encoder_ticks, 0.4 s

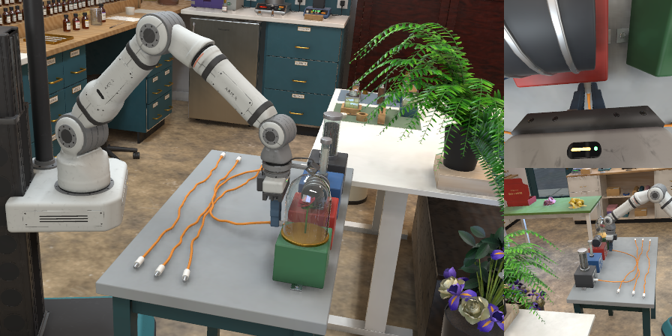R joints 35 36 89 1 52 -16, 555 -343 47, 5 -1 -100, -34 -94 -1, 12. Torso joints 362. Camera 290 -1605 687, 14 92 -37, 99 -13 6
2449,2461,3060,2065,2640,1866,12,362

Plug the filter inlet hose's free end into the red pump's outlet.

2445,2475,3035,2065,2652,1869,0,362
